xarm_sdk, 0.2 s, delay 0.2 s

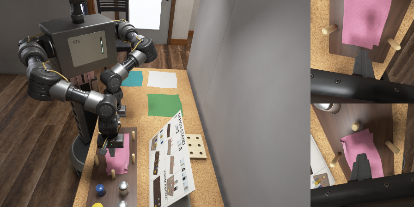R 622 -179 151, -1 0 -100, -61 -80 0, 0. L 468 -61 148, 0 0 -100, -61 -80 0, 0. Base. Camera 1126 -419 934, -54 53 -65, 66 75 6
right.set_servo_cartesian([621.9, -179.2, 150.7, 179.9, 0.3, -37.3])
right.set_gripper_position(0)
left.set_servo_cartesian([468.0, -61.0, 147.9, 179.9, 0.2, -37.3])
left.set_gripper_position(0)
base.move(0.0, 0.0, 0.0)

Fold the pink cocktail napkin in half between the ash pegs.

right.set_servo_cartesian([630.8, -217.0, 123.2, 179.9, 0.3, -37.3])
left.set_servo_cartesian([434.2, -68.5, 118.0, 179.9, 0.2, -37.3])
